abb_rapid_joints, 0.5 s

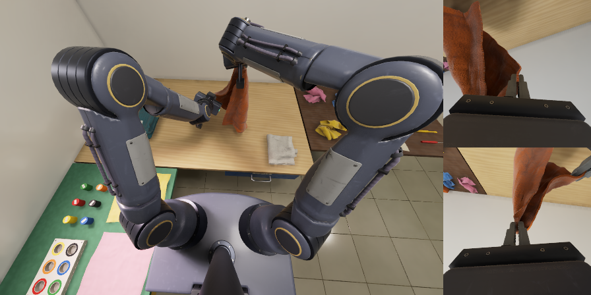R joints -35 31 0 80 -60 58 50, 602 -52 1203, 70 -18 -69, 0 97 -25, 6. L joints -33 36 -19 114 23 -29 -44, 595 74 1042, 88 -14 -46, 30 90 30, 3. Torso joints 548. Base. Head 3 60. Camera 40 4 1545, 49 3 -87, 5 -100 0
T_ROB_R: MoveAbsJ [-34.9,31.1,0.1,79.9,-60.4,57.9,49.9], vmax, fine, tool0;
T_ROB_R: g_MoveTo 5.9;
T_ROB_L: MoveAbsJ [-32.9,36.4,-19.1,114.4,23.2,-29.2,-43.9], vmax, fine, tool0;
T_ROB_L: g_MoveTo 3.1;
Set_torso [548.2];
Set_base [0.0,0.0,0.0];
Set_head [2.9,60.3];

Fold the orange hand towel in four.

T_ROB_R: MoveAbsJ [-30.5,24.6,3.9,86.5,-56.7,54.6,31.5], vmax, fine, tool0;
T_ROB_R: g_MoveTo 7.5;
T_ROB_L: MoveAbsJ [-41.5,30.1,-29.2,115.1,24.9,-16.1,-57.0], vmax, fine, tool0;
T_ROB_L: g_MoveTo 0.3;
Set_head [3.1,60.3];
